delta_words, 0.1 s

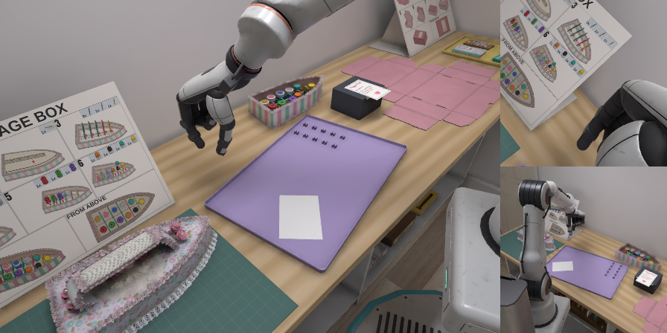R -108 422 596, -2 100 1, -88 -2 48, 16, tips 22 40 177, 23 93 178, 8 62 106, -14 57 94, -30 56 85. Base. Camera 570, -3 64 77, 100 5 0

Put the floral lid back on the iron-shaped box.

R left 20 up 2 near 40 cw 3t500500500i500499500m500500500r500501499l500500500 B500500500
